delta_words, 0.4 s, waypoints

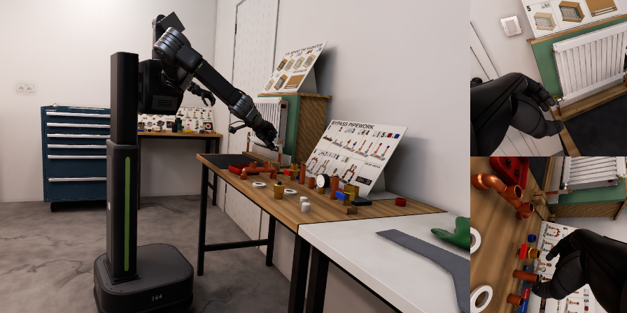R 147 139 1146, 62 77 -15, 27 -2 96, 25, tips 13 14 104, 13 65 105, 5 36 62, -9 34 55, -18 33 50. L -154 -5 1917, 36 84 -40, -92 24 -32, 24, tips 13 -21 105, 18 -57 105, 3 -57 105, -11 -57 102, -23 -59 91. Base. Camera 1078, 1 16 99, 100 -7 0

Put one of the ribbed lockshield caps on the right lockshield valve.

R right 37 down 21 near 100 cw 18 tipleft 1 open 1t500500500i499500499m500500500r501500500l500500500 L right 0 open 1t500500500i499500500r500500500l500500500 B500500500
